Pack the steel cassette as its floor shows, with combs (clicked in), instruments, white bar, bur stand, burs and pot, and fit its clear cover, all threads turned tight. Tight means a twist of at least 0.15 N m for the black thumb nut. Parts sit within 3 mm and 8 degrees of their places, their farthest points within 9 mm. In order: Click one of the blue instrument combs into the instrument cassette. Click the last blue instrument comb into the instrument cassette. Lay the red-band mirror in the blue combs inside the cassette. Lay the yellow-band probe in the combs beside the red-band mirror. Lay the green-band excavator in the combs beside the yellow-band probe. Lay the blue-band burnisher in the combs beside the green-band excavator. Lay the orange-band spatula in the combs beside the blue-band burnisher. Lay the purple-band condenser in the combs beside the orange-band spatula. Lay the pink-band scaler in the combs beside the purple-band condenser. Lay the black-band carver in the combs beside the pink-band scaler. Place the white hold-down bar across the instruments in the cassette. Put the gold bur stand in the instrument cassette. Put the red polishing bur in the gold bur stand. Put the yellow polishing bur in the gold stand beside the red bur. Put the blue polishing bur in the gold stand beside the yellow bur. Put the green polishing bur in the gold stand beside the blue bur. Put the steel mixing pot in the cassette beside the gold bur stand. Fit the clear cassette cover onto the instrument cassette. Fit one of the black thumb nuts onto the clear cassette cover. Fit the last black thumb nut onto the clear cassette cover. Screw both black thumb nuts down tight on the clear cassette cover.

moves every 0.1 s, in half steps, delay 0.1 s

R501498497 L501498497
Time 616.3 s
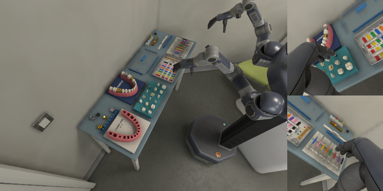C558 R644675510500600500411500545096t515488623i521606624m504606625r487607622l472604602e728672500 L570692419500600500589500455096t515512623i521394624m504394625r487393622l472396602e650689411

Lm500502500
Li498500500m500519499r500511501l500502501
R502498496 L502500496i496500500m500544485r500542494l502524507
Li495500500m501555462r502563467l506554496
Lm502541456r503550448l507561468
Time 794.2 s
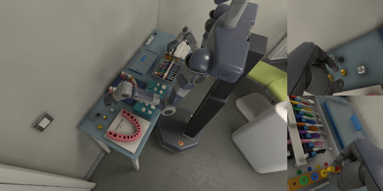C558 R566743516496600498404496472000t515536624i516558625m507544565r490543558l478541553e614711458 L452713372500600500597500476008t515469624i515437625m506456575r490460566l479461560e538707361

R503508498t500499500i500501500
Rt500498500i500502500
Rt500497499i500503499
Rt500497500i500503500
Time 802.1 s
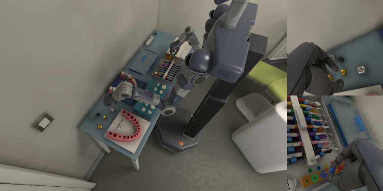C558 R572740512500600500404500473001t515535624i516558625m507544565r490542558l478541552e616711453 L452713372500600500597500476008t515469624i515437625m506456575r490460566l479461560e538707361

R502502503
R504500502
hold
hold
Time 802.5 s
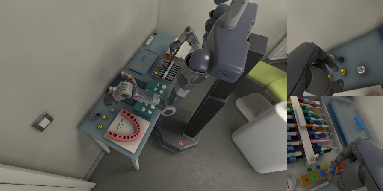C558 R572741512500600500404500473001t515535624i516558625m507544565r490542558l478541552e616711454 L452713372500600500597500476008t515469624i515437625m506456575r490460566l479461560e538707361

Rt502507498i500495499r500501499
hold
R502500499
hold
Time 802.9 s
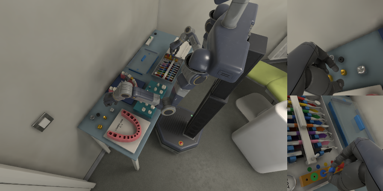C558 R572740512500600500404500473001t516536624i516559625m507544565r490542557l478541552e616711454 L452713372500600500597500476008t515469624i515437625m506456575r490460566l479461560e538707361

R502502499
hold
R502502499
R500504500
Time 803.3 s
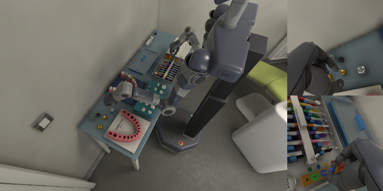C558 R572741512500600500404500473001t516536624i516559626m507544565r490542557l478541552e616711454 L452713372500600500597500476008t515469624i515437625m506456575r490460566l479461560e538707361

hold
R501502502
R503506501t500505499i501493498
hold
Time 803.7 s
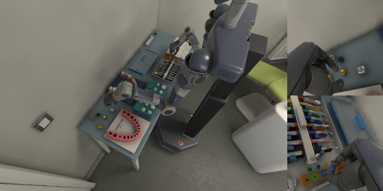C558 R572741512500600500404500473001t516536624i516559626m507544565r490542557l478541552e616711454 L452713372500600500597500476008t515469624i515437625m506456575r490460566l479461560e538707361

R503506498
hold
hold
hold
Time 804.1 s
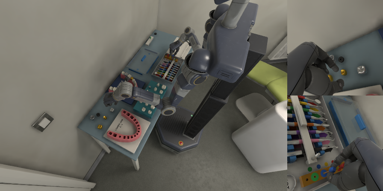C558 R572742512500600500404500473001t516536624i516559625m507544565r490542557l478541552e616711453 L452713372500600500597500476008t515469624i515437625m506456575r490460566l479461560e538707361

R503500501
R503498501
R502496499
R502494499t500504499i501496499r500500501
Rt500503499i501497499m500500501r500499502l501500501
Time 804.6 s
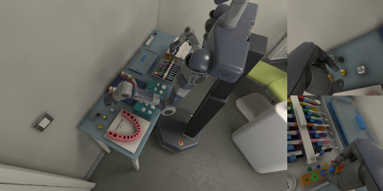C558 R572741512500600500404500473001t516535624i516558625m507544565r490542557l478541552e616711454 L452713372500600500597500476008t515469624i515437625m506456575r490460566l479461560e538707361

Rm500500502l501500502
R502498499r500499502
Rm500500502
hold
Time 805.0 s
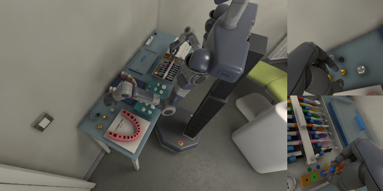C558 R572741512500600500404500473001t516535624i516559625m507544566r490541559l479541554e616711454 L452713372500600500597500476008t515469624i515437625m506456575r490460566l479461560e538707361

hold
R501500502
hold
R499500503
hold
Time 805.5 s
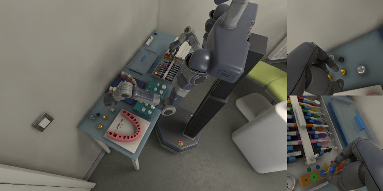C558 R571741512500600500404500473001t516535624i516559625m507544568r490541560l479541554e616711454 L452713372500600500597500476008t515469624i515437625m506456575r490460566l479461560e538707361

hold
hold
R503500498
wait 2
R502502499
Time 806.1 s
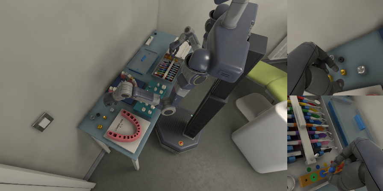C558 R571741512500600500404500473001t516535624i516559625m507544568r490541560l479541554e616711454 L452713372500600500597500476008t515469624i515437625m506456575r490460566l479461560e538707361

R500504500
hold
R500502500
R500504500
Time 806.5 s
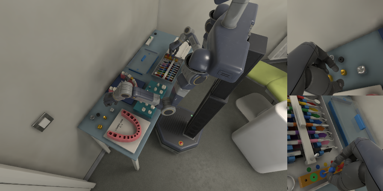C558 R571742513500600500404500473001t516535624i516559625m507544568r490541560l479541554e616711454 L452713372500600500597500476008t515469624i515437625m506456575r490460566l479461560e538707361

R503506501
R503508501
R503508501500500500500
Rt501506498i500497499
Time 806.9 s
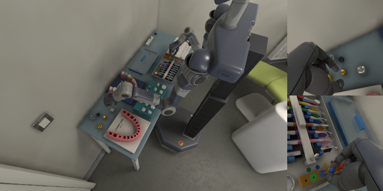C558 R571742513500600500404500473001t515534624i517558625m507544568r490541560l479541554e616711454 L452713372500600500597500476008t515469624i515437625m506456575r490460566l479461560e538707361

Rt501507498m500500499
Ri500496499r499501499l500500499
Rt501508498m500500498r499501498
R504506499l500500498
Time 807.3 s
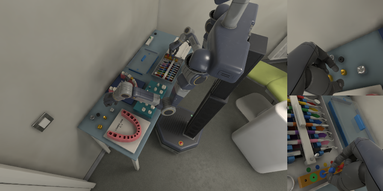C558 R571742513499600500404499473001t516534624i516557625m507544567r490542559l479541554e616711454 L452713372500600500597500476008t515469624i515437625m506456575r490460566l479461560e538707361

R503502501t501507498m500501498
R502500499500500500500
R502496499
R502494499
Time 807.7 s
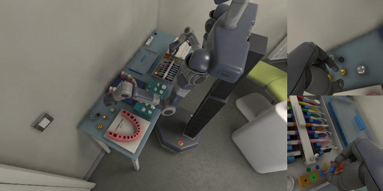C558 R571742512499600500404499473001t516535624i516558625m507545565r490542558l478541552e616711454 L452713372500600500597500476008t515469624i515437625m506456575r490460566l479461560e538707361

R502494499t500505499
Rt500503499i500497499m500499501l500500501
R502498499501498502500m500499502r500500501
Rr500500502l501500502
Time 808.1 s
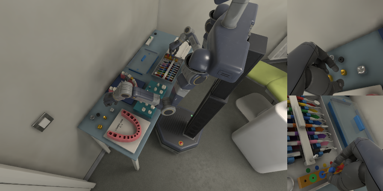C558 R571741512499600501404499472002t516535624i516558625m507544565r490542558l478541553e616711454 L452713372500600500597500476008t515469624i515437625m506456575r490460566l479461560e538707361

R503500501500500500500m500500502
hold
R503500501
hold
R504500499
hold
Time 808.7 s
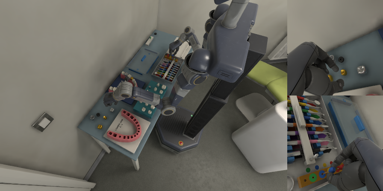C558 R571741513499600501404499472001t516535624i516559625m507544568r490542560l479541554e616711454 L452713372500600500597500476008t515469624i515437625m506456575r490460566l479461560e538707361

hold
R503498501
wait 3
R502502499
hold
R502502499
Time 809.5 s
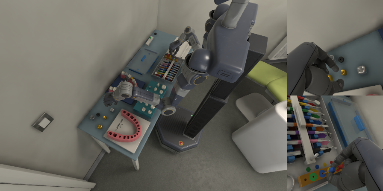C558 R571741513499600501404499472001t516535624i516559625m507544568r490542560l479541554e616711454 L452713372500600500597500476008t515469624i515437625m506456575r490460566l479461560e538707361

R500504500
hold
R501502502
R503504501
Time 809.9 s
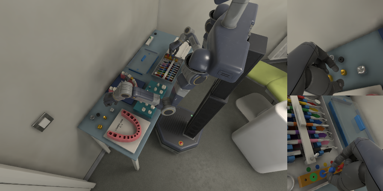C558 R571742513499600501404499472001t516535624i516559625m507544568r490542560l479541554e616711454 L452713372500600500597500476008t515469624i515437625m506456575r490460566l479461560e538707361

R503506501
R502508499
hold
Rt499506499
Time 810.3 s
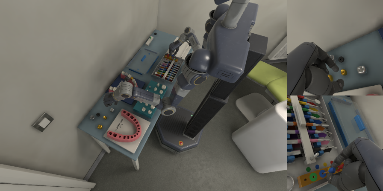C558 R571742513499600501404499472002t516534624i516558625m507544568r490542560l479541554e616711454 L452713372500600500597500476008t515469624i515437625m506456575r490460566l479461560e538707361

Ri500497499m500500499
Rt500507498i501496499r500500499l500500499
Rt501508498m500500498r500500498
R504504499l500500498
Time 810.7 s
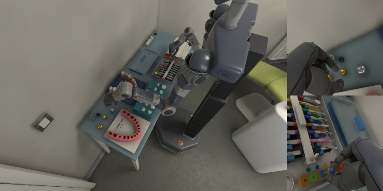C558 R571742513499600501404499472001t515534624i516557625m507544567r490542560l479541554e616711454 L452713372500600500597500476008t515469624i515437625m506456575r490460566l479461560e538707361

R503500501m500500498
R503496501500500500500t501507498r500500499
R502494499
R502494499
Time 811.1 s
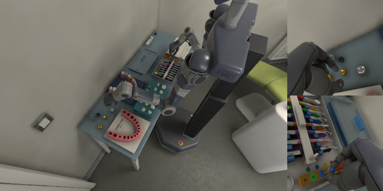C558 R571742513499600501404499472001t515535624i516559625m507544565r490542558l478541552e616711454 L452713372500600500597500476008t515469624i515437625m506456575r490460566l479461560e538707361

Rt501504499i500496499
Rt501503499i500497499m500500502r500500501l500500501
Rr500500502l501500502
Rm499500502
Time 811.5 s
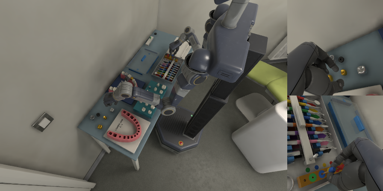C558 R571741513499600501404499472001t515535624i516559625m507544565r490542558l478541552e616711454 L452713372500600500597500476008t515469624i515437625m506456575r490460566l479461560e538707361

R504500499501500502500t500503499m499500502
R506500498503500505500
R508498497504500509500
R508498497504500509500
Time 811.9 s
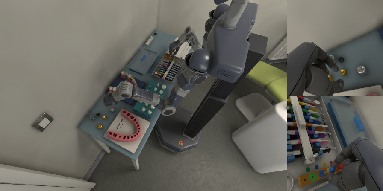C558 R571741513496600502404497472001t515535624i516559625m506544568r490542560l479541554e617711452 L452713372500600500597500476008t515469624i515437625m506456575r490460566l479461560e538707361

R508500497504500507500
R505500497503500505500
hold
hold
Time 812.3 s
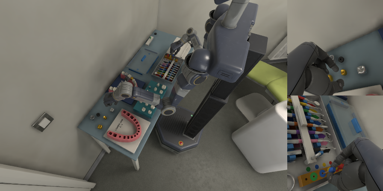C558 R572741512492600505404493472001t515535624i516559625m506544568r490542560l479541554e618711450 L452713372500600500597500476008t515469624i515437625m506456575r490460566l479461560e538707361

R502500499
R502502499
hold
R502502499
R500502500
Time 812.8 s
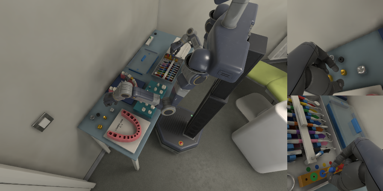C558 R572741512491599505404493472001t515535624i516559625m506544568r490542560l479541554e618711450 L452713372500600500597500476008t515469624i515437625m506456575r490460566l479461560e538707361

R500504500
hold
R501504502
R503504501
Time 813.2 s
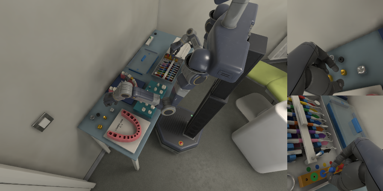C558 R572742512491600505404493472001t515535624i516559625m506544568r490542560l479541554e618711450 L452713372500600500597500476008t515469624i515437625m506456575r490460566l479461560e538707361

R502504499
hold
hold
hold
